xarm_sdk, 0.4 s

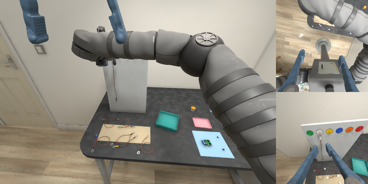R 736 76 1220, 83 -15 -53, -13 -99 7, 28. L 334 66 1411, 0 -1 -100, -13 -99 1, 124. Camera 108 -9 1445, 82 -8 -56, -10 -100 0
right.set_servo_cartesian([736.2, 76.2, 1219.8, 172.4, -57.5, -1.2])
right.set_gripper_position(192)
left.set_servo_cartesian([334.2, 66.3, 1411.1, 179.6, -0.1, -7.6])
left.set_gripper_position(850)

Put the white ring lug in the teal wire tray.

right.set_servo_cartesian([748.6, 82.0, 1215.4, 179.9, -59.9, -9.9])
left.set_servo_cartesian([334.2, 66.2, 1411.1, 179.5, -0.1, -7.6])
